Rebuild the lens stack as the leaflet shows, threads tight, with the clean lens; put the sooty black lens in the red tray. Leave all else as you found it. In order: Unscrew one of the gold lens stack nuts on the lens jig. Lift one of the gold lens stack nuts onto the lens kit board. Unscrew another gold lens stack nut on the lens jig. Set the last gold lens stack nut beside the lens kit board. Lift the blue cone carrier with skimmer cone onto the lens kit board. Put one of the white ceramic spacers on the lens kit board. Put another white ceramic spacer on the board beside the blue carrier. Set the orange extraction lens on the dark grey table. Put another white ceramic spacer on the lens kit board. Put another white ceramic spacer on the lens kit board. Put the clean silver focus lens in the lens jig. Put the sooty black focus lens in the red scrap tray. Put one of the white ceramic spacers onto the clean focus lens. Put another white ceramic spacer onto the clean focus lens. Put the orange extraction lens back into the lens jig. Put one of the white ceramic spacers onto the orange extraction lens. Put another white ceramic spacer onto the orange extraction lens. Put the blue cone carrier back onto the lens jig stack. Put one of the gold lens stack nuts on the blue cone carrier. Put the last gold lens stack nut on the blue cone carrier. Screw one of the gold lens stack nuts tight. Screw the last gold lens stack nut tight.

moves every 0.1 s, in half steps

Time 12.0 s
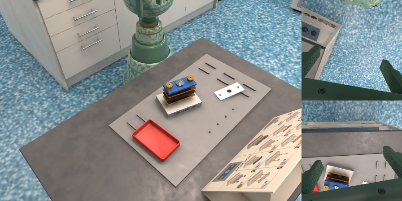C548 R494630478499600500559501581110e427597495 L556655566499600500559500581110e603595622

hold
B501498499
B504491495
B507483491
R497502493 B511474486
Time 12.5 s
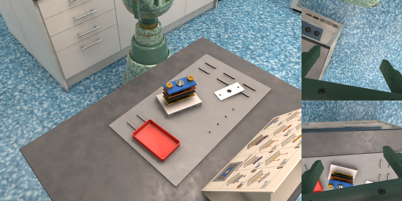C548 R490630473499600499560501580110e425597492 L554655560499600500560501580110e602595617

L497500495 B514466482
B517459478
B520451475
R498502498 B522446472
B524442469
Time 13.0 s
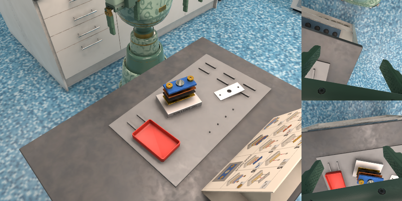C548 R469630447499600500567501574110e407597474 L541655528499600500567500574110e594595583

B525438467
B525436466
B525436466
B526435466
B525437468
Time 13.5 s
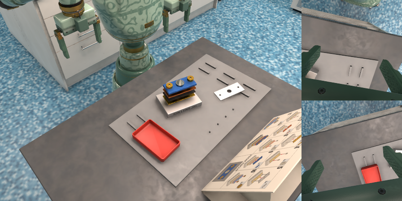C548 R436630415499600500576501565110e379597450 L518655486499600501576500565110e578595534

B524441469
B522446471
B520452474
B518457478
B515464482
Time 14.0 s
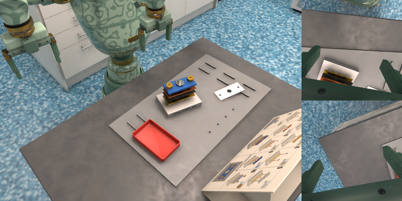C548 R408630393499600500582501557110e354597433 L497655455499600501582500557110e561595496

B511473485
B508481489
B504490495
hold
hold
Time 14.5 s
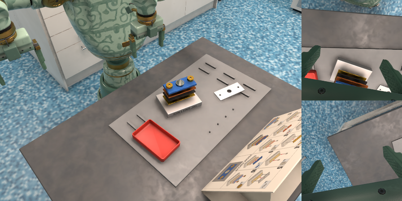C548 R401630388499600500584501555110e345597428 L491655448499600501584500555110e554595484

hold
hold
hold
E507501
E529505
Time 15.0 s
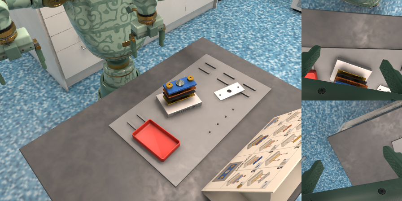C548 R401630388499600500584501555110e345597428 L491655448499600501584500555110e554595484

E561511
E595516
E621521
E635523
E635523
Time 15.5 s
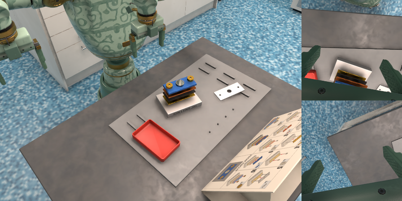C548 R401630388499600500584501555110e345597428 L491655449499600501584500555110e554595484

E620520
E594516
E558510
hold
hold
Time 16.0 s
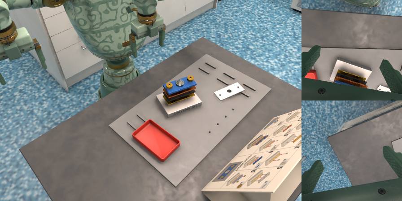C548 R401630388499600500584501555110e345597428 L491655449499600501584500555110e554595484

hold
hold
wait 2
L506496497500524500500
L514494491500548500500
L521496487500566500500
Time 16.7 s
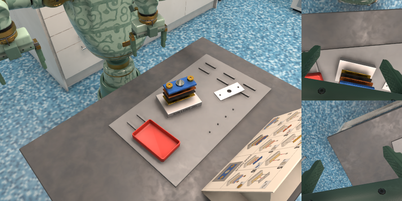C548 R401630388499600500584501555110e345597428 L492655448499600501592501539110e555597485

L525498485501576499500e509536503
L527500484501580499500e509542503
L527502484501582499460e506540503
L527504484500580500460e503540503
L527504484500580500460e504540504
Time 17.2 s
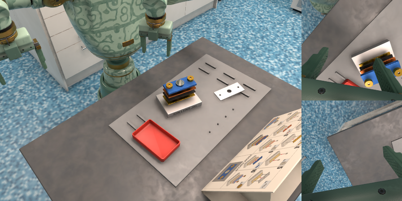C548 R401630388499600500584501555110e345597428 L499655443500600502594501466070e557607486

L527504484500582500466e504540504
L527504484501582499500e500538503
L525504485500580497500e497536503
L525504485499582499500e496538504
L525506485500582500500e494538503
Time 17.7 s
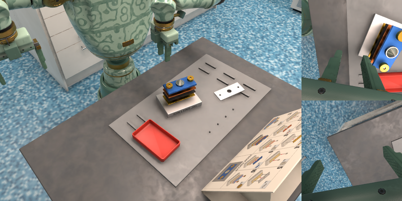C548 R401630388499600500584501555110e345597428 L506656439501600501550501414036e557618487

L527506484501580499500e496526501
L525506483501582499500e499518501
L525504483500582500500e501510504
L525504485500582500500e504502504
L525506485500582500500e501506504
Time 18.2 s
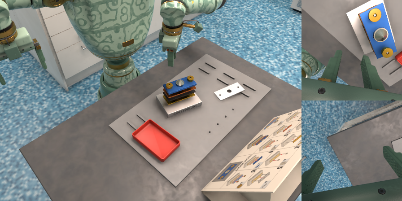C548 R401630388499600500584501555110e345597428 L514658434501600501468501405036e557623488

L527506484500582500500e500510503
L527506484500582500500e500510503
L525506485500582500500e499512501
L525506485500582500500e499508501
L524506484500582500500e497508500
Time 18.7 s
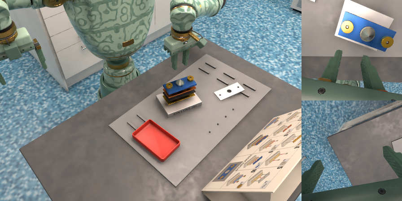C548 R401630388499600500584501555110e345597428 L521660429501600501411501454036e557625488

L524506484500582500500e497510500
L525508485500582500500e497508500
L527508484500582500500e496512501
L525508485500582500500e496508499
L522508486500580500500e496506499
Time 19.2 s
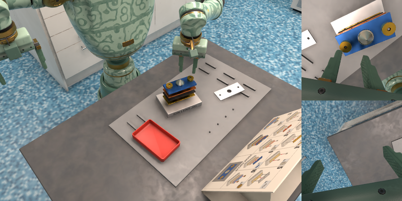C548 R401630388499600500584501555110e345597428 L527662425500600500405500530036e556628488

L520506488500566500500e499504501
L513508493500550500500e496508499
L507504496500528500500
hold
hold
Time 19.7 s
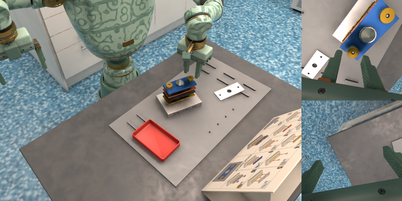C548 R401630388499600500584501555110e345597428 L531664423500600500423500563036e555629488

hold
R527510507500510500500 L499500501500510500496
R555524512500520500460e522480480 L499500501500522500500
R577534516500526500460e532482470 L499500501500532500500
R588538518500530500460 L499500501500538500500
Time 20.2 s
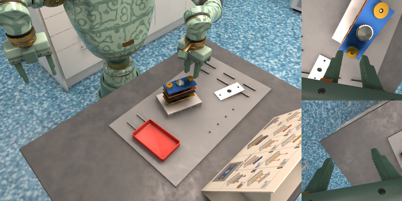C548 R414636390498600500591501541057e350594424 L530664423500600500435500576032e554630488

R595542520500532497466 L497498500500540500500
R595542520500532497500 L499502501500536500500
R595542520500534497500 L499518501500526500500
R595542520499534499500 L499532501500512500500
R596542521500534497500 L499526501500504500500
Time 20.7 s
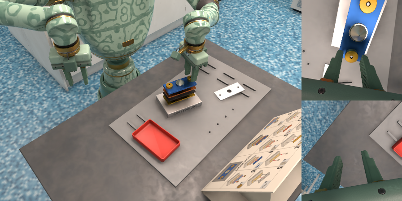C548 R439647395498600500599502512036e368585413 L530668423500600500455500589032e552635488

R595542520500534497500 L500514500499502499482
R592544520499532496500
R589544520499532496500 L499500501500492500500
R574538516500526497500 L499500501500450500500
R555528512499520499500 L499500501500404500500
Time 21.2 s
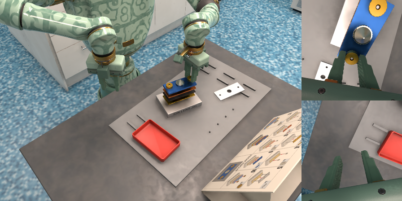C548 R461659400499600500599501484036e391583406 L530669423500600500435500576024e552635488

R530516507499512499500 L499500501500382500500e514478503
L499500501497382500500
R500500500 L499500501497380500500
L499500501497382500500
L499500501500382500500
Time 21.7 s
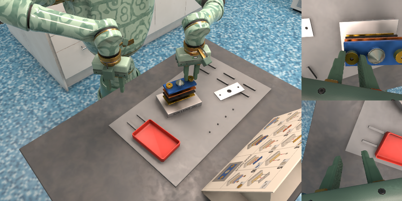C548 R464660400500600500598500481036e395583405 L530669423500600499401500485024e556628489

L499500501500380500500
L499500501499382501500
L499500501499382501500
L499500501499380501500e507480501
L499500501497382500500
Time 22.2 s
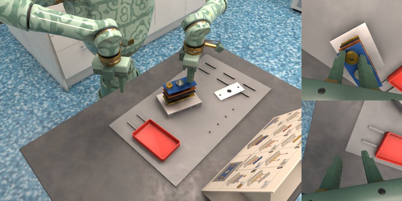C548 R464660400500600500598500481036e395583405 L530669423500600500481500402024e559620489

L499500501497380500500
L499500501497380500500
L499500501497382500500
L499500501497382500500
L499498501497380500500
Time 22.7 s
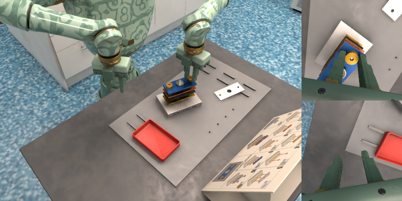C548 R464660400500600500598500481036e395583405 L530669423500600500581500441024e560613489

L499498501497382500500
L499498501497382500500
L499498501497380500500
L499498501499380501500
L499498501500382500500
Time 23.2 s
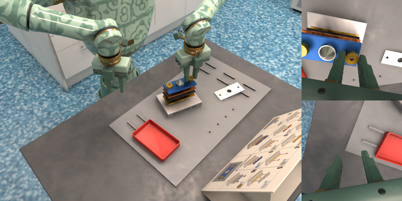C548 R464660400500600500598500481036e395583405 L530669423500600500593500537024e560605488

L499498501499382501500
L499498501497382500500
L499498501497380500500
L499498501499388501500
L499498501499430501500
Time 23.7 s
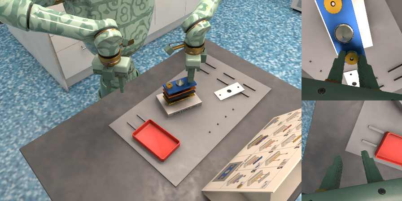C548 R464660400500600500598500481036e395583405 L530669423500600500503500600024e558596487

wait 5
R499498501
hold
R499498501
R499498501
hold
L499498501500508500510
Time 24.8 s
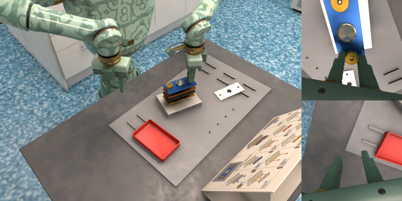C548 R464660400500600500598500481036e395583405 L530669423500600500499500600024e558596487

L499498501500550500506
L499498501500594500500
L501500501500616500500
L500500500500618500500
L500500500501620499500
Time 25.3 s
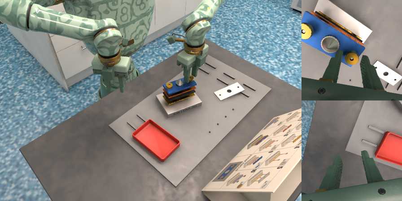C548 R464660400500600500598500481036e395583405 L530669423500600500572500570034e560602488

L500500500501618499500
L499500501503618500500
L501500501501618499500
L500500500501618499500
L499500501501620499500
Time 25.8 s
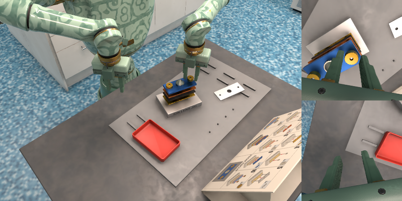C548 R464660400500600500598500481036e395583405 L530669423500600500594500466030e560610489

L499500501501620499500
L499500501503618500500
L500500500503618500500
L500500500500618500500
L499500501500620500500
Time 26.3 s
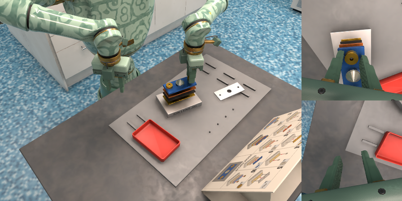C548 R464660400500600500598500481036e395583405 L530669423500600500511500401030e559618489

L500500503501620499500
L500500500501618499500
L500500500500620500500
L499500501500618500500
L499498501501618499500e487532499
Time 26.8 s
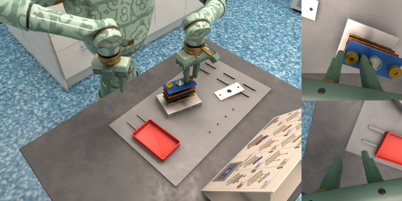C548 R464660400500600500598500481036e395583405 L530669423500600500410500457030e558625489

L499498501501620499500
L500500500501620499500
L500500500501620499500
L499500501501604499490
L499500501500520500500
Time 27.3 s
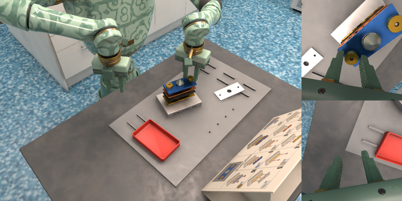C548 R464660400500600500598500481036e395583405 L530669423501600500415501552023e554632488

L501500501499430501500e507488501
L500500503499388501500
L500500503500380500500
L500500503500378500496
L500500503500380500500
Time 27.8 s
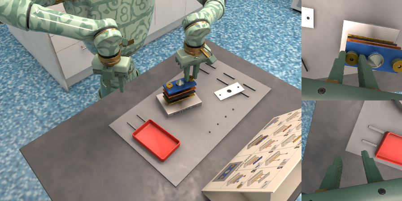C548 R464660400500600500598500481036e395583405 L530669422500600500411500454023e557626489

L500500503499378501500
L499500501497380500500e508478500
L499500501500380500500
L499500501499380501500
L499500501499380501500
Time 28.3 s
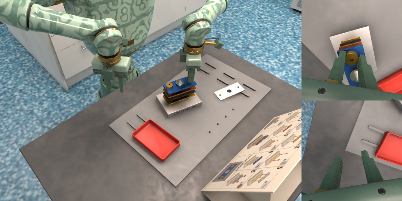C548 R464660400500600500598500481036e395583405 L530669423500600500504500400023e559619489

L499500501499380501500
L499500501499382501500
L499500501500380500500
L499500501499380499500
L500500500497382500500
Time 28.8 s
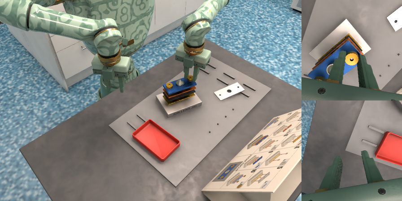C548 R464660400500600500598500481036e395583405 L530669423501600500592499460023e560611489

L500500500497382500500
L500498500499380501500
L500498500499380501500
L500498500497382500500
L500498500497382500500
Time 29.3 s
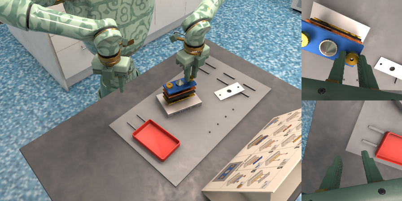C548 R464660400500600500598500481036e395583405 L530669423500600500576500565023e560603488

L500498500497382500500
L500498500499380501500
L500498500499388501500
L501498501499430499500
L501498501499476499500
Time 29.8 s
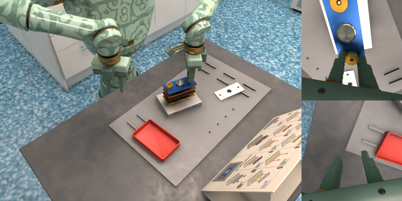C548 R464660400500600500598500481036e395583405 L530669423500600500499500600023e558595487

hold
hold
L501498501500550500510
L501498501500602500507
L500500500501620499500
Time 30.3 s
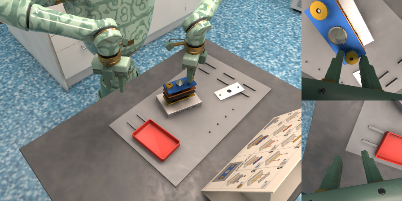C548 R464660400500600500598500481036e395583405 L530669423500600500545500589030e559598488

L499500501501620499500
L499500501501618499500
L500500500501618499500
L499500501503618500500
L499500501503620500500
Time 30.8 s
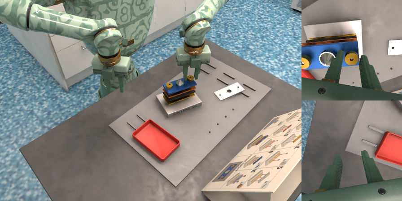C548 R464660400500600500598500481036e395583405 L530669423500600500600500499030e560607488

L500500500500618500500
L500500500500618500500
L499500501501620499500
L499500501501620499500
L499500501501620499500
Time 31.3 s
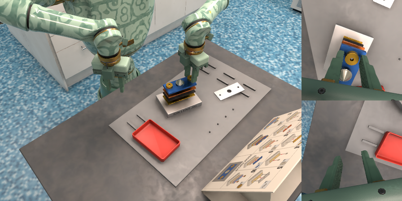C548 R464660400500600500598500481036e395583405 L530669423500600500542500409030e560615489

L500500500501618499500
L499500501501620499500
L499498501501620499500
L500498500501620499500
L500500500501618501500
